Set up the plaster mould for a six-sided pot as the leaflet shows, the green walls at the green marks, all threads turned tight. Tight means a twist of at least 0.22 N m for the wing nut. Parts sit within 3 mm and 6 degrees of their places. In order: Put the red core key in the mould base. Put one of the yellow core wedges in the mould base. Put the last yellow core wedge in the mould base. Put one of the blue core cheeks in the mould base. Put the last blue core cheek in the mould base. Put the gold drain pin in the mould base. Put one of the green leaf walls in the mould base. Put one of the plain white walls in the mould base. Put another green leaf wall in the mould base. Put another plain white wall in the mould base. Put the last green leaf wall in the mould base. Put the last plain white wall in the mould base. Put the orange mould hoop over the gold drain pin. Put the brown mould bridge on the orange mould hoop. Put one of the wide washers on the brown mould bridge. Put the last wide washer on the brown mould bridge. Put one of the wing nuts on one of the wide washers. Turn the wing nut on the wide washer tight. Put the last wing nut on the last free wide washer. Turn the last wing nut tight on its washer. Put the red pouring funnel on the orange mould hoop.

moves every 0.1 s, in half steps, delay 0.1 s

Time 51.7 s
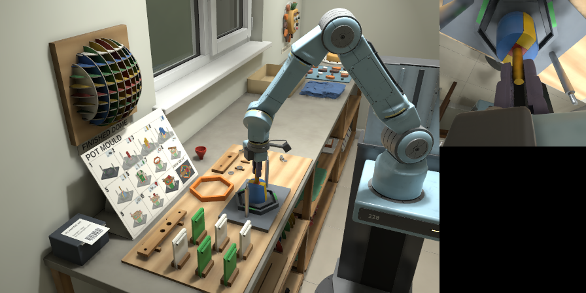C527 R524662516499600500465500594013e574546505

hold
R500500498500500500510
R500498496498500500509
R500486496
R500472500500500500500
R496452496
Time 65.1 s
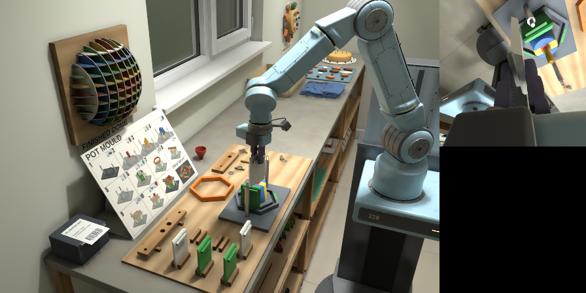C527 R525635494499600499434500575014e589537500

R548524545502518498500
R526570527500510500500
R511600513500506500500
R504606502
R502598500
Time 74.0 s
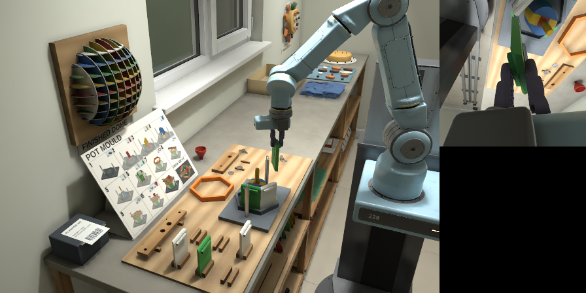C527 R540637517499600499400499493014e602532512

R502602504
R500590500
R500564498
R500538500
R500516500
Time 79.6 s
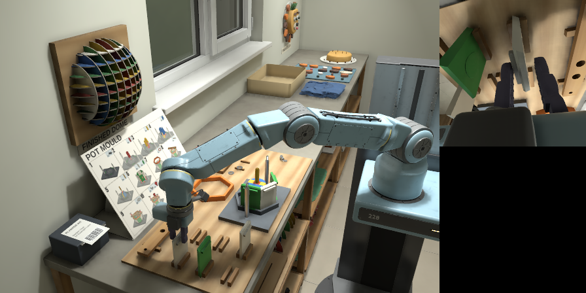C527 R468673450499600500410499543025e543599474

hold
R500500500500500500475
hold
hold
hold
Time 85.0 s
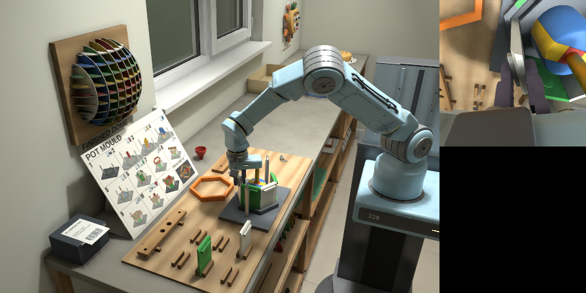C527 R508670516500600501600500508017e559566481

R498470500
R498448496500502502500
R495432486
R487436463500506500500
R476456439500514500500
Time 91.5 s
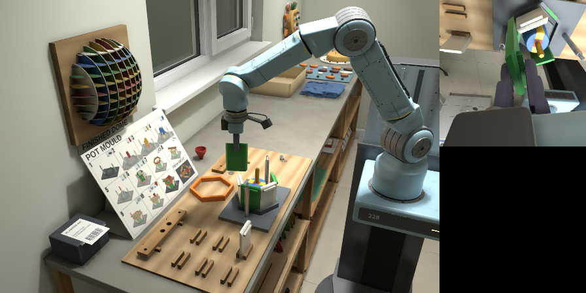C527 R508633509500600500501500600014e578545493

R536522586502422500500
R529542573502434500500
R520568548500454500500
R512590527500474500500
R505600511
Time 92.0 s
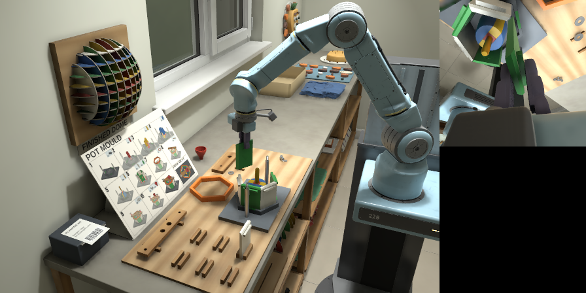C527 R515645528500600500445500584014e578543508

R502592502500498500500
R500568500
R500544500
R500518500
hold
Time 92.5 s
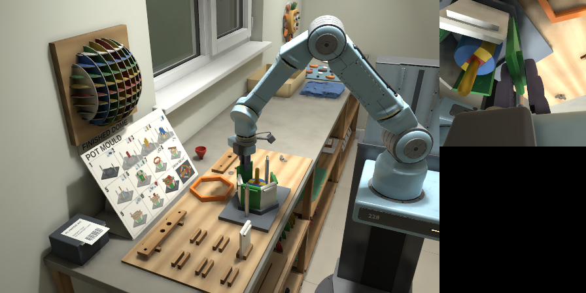C527 R515664529500600500443500582014e567552510

R500500500
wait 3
R502500498
R502502496
R504504496
R505508494
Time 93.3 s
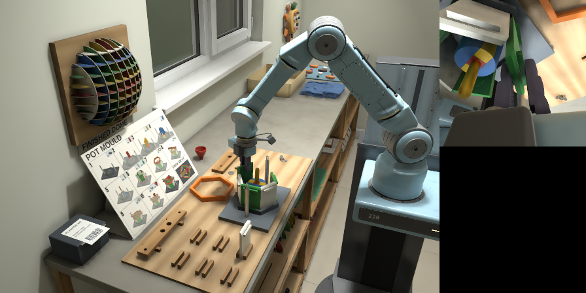C527 R516664528500600500443500582014e567552510

R504510496
R502514498
R500518500
R500518500
R500514500
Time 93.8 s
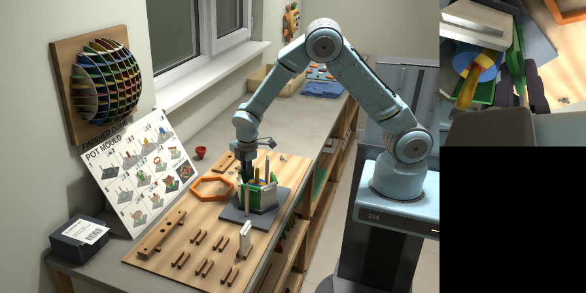C527 R517668528500600500443500582014e566553510

R500510500
R500506500
hold
hold
R500502498500500500510
R502498498500500500507
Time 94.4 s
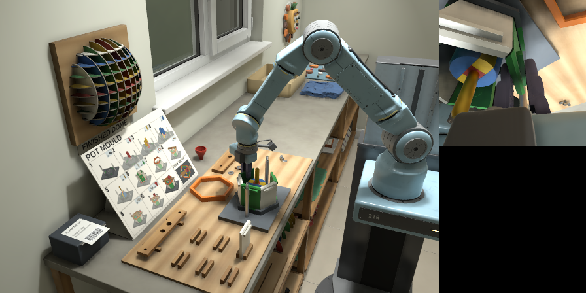C527 R517670528500600500443500582014e564554511

R502488498
R500472498
R499452492500498500500
R498434482502496500500
R498424462500492500500
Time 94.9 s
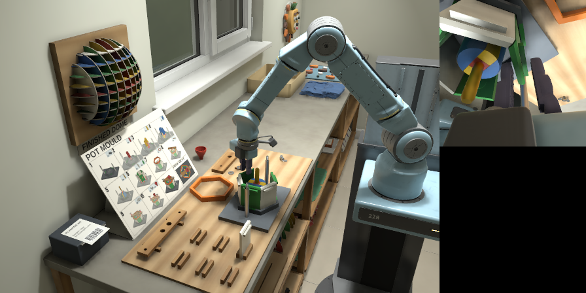C527 R517664527500600500443500582021e568551509

R498426440500486500504
R496448419500482500500
R495474403500478500500
R492502393500476500500
R492522389500476500500
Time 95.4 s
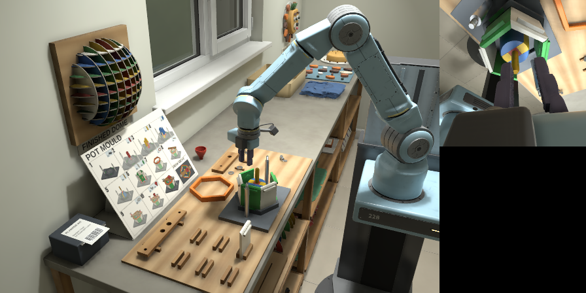C527 R516648509499600501432499573025e578544501

R492536391500476500500
R493542387498476500500
R495546387498476500500
R494546391500476500500
R495540401500478500500
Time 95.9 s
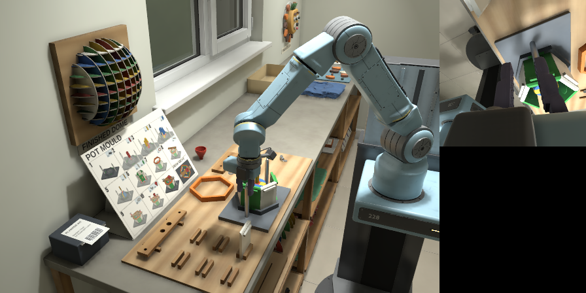C527 R514658478500600500417500556025e573550487

R494532419500482502500
R495522443498488502500
R499514464498494500500
R500506484500498500500
hold
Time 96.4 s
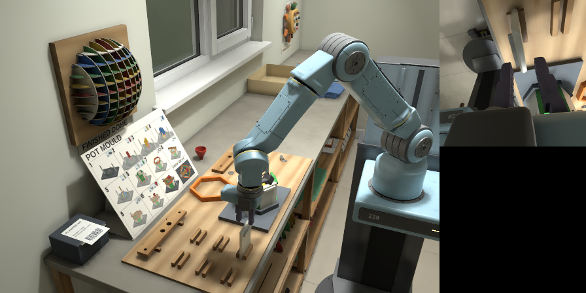C527 R514665459499600500410500543025e569557477

hold
hold
R500504502
R500510500
R500520500
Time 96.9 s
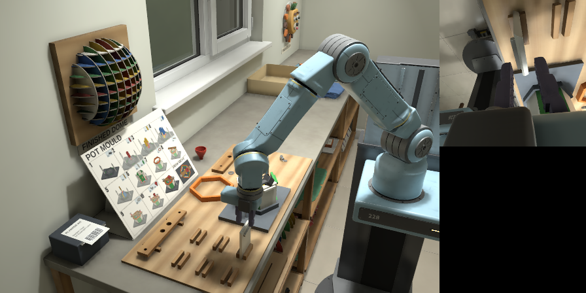C527 R514666458499600500410499543025e569557477

R500528500500498500500
R498530502
R498526504
R498516502
R498506500
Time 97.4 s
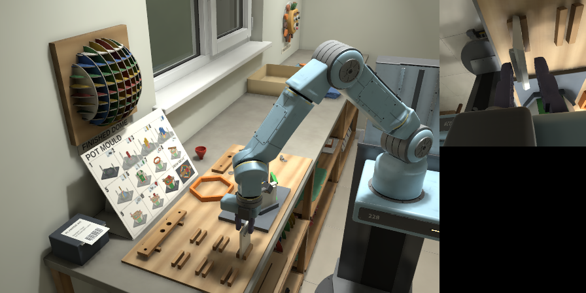C527 R513673458499600500409499543025e566561476

R498502500
hold
R500500500500500500475
R500500500
Re503500494
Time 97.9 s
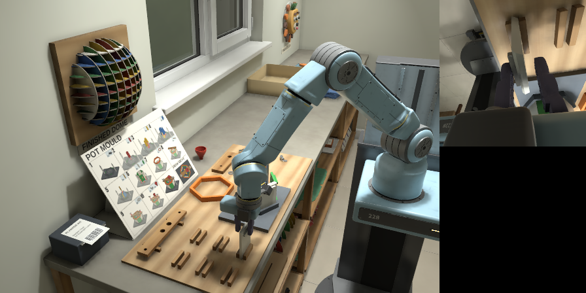C527 R513674458499600500410499543024e565561476

hold
hold
hold
hold
hold
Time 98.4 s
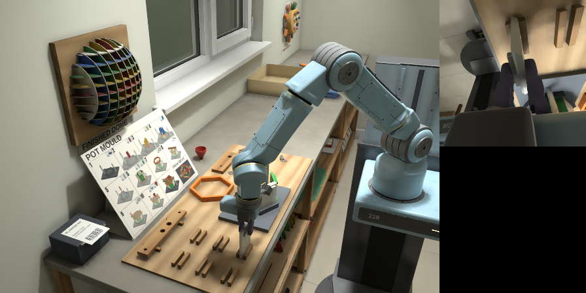C527 R513674458499600500410499543014e565561475

hold
R500486500
R502470502
R503444508500496500500
R504422518500488500500
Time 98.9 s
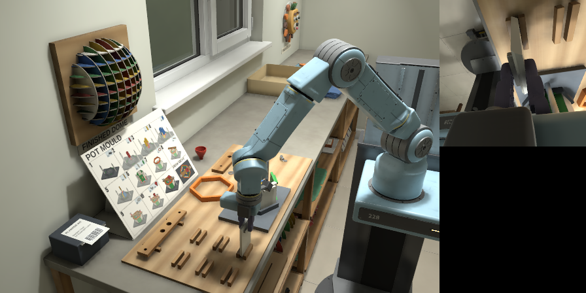C527 R513669459499600500409499542014e567560475

R508408539500476500500
R515404558500464500500
R519406576500454500500
R522412586500448498500
R523412593500444498500
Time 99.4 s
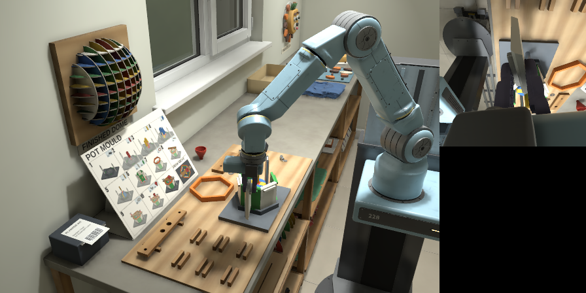C527 R517645473499600500401499513014e579545489

R525416593500444500500
R525430597500440500500
R525448603500436498500
R526472609500434500500
R528492609500432500500
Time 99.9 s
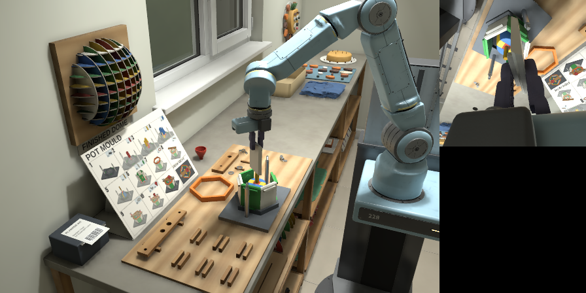C527 R523626500499600500409499458014e593535506

R530510613500428500500
R528520611500430500500
R522528586500448500500
R513534549500468500500
R507538531502478498500e488510537
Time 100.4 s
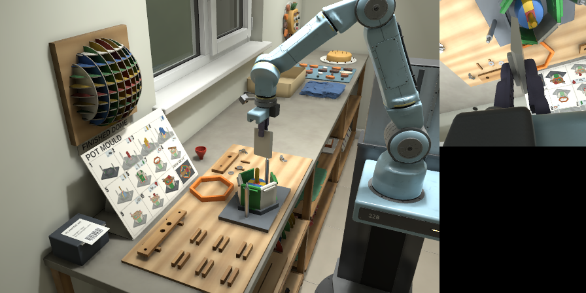C527 R530630527499600500446499416014e598533517

R505544531502482500500e487514557
R506572525500486500500e473526570
R503602512500492500500e453540574
R500608504e442546561
R500596500
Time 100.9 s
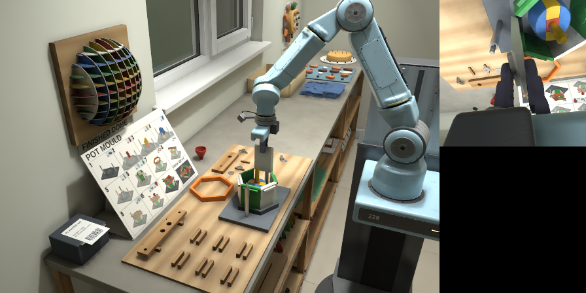C527 R531650533499600501457500410014e590540532

R502570498
R500542500
R500518500
R500504500
hold
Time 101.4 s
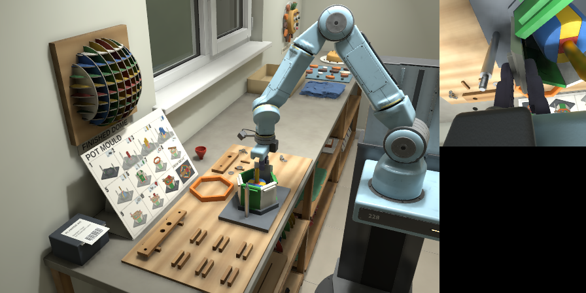C527 R531664533499600501457500410014e580547537

hold
R498500498498498500500
R498504496
R498508496
R500512496
R500518498
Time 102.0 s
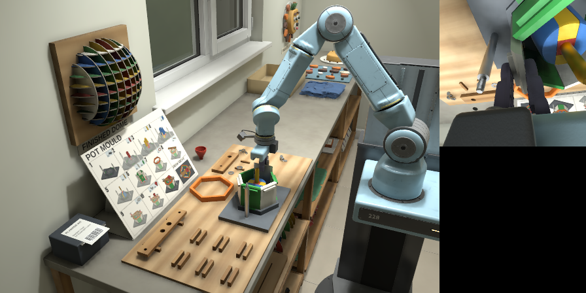C527 R531665532499600500458499409014e579548537

R500520498
R500518500
R500514500
R500508500
hold
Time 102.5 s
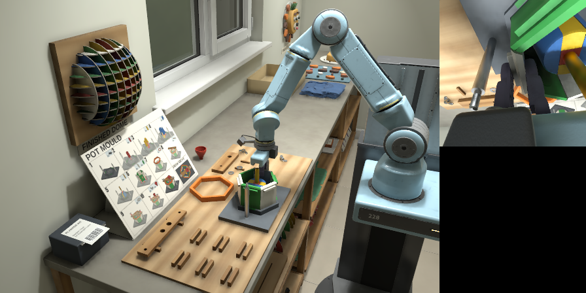C527 R531669532499600500458499409014e576550538

hold
R500500502500500500510
R502498504500500500507
R502486504
R500470502
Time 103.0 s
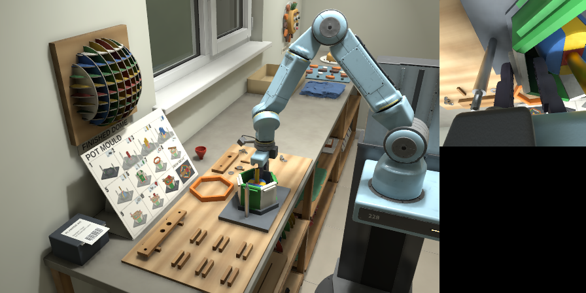C527 R531669532499600500458499409022e576550538

R496450502500504500500
R489438507498506500500
R474454518500512500500
R455486530500522500500
R434528542500532500500
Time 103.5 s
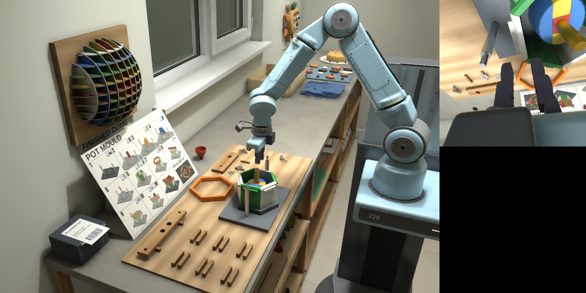C527 R527657535499600500451499413021e583545537

R421558551500538500500
R417576554500540500500
R419580553500540500500
R434576544502532500500
R449572533502524500500
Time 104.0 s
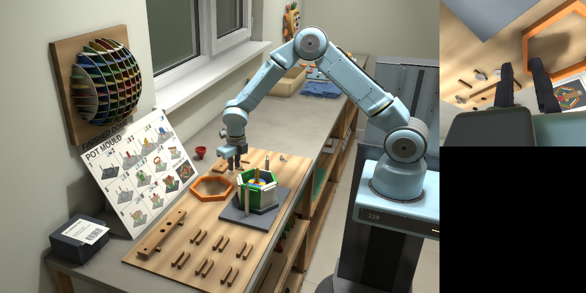C527 R506674548499600499424499435021e566562544

R470554519500514500500
R487536511500508502500
R496518504
hold
hold
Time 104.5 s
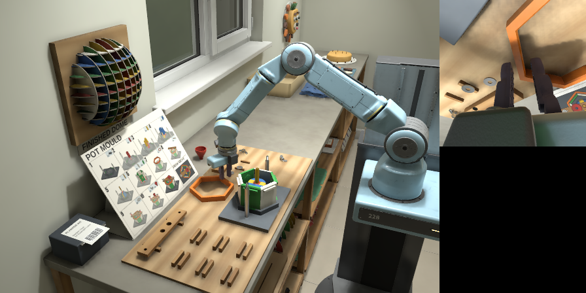C527 R500684552499600500418499443021e557574546

hold
R500506500
R500512500500500498500
R500520498
R498524498
R498518498
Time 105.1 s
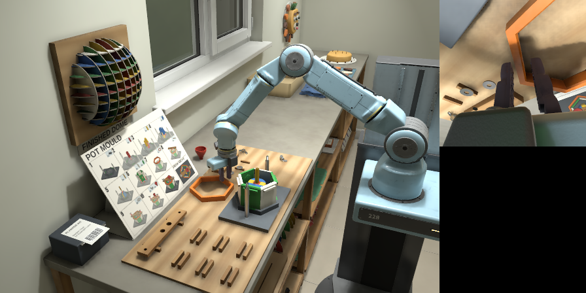C527 R500687552500600500418500443021e556576546

R498510498
R498504500
R498502500
hold
R500500500500500500479
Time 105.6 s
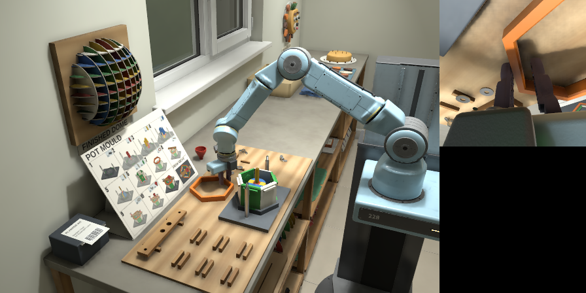C527 R500690552500600500418500442021e555578546

hold
hold
hold
hold
hold
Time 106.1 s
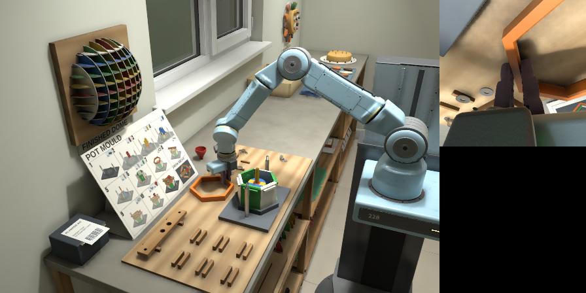C527 R500690552500600500418500442010e555578546

hold
hold
R500486500
R500470500
R500442500
